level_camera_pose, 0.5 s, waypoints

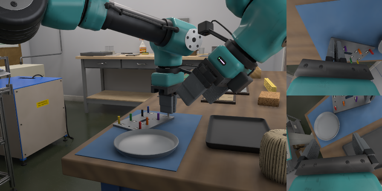R 110 110 491, -61 73 31, 61 18 77, 94. L 66 191 680, 0 100 0, -59 0 -81, 5. Camera 224, 0 22 98, 100 2 0
R527528373439573531561518577094 L517548420500600500441500419005

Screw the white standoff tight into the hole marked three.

L517548420500600500401500512005
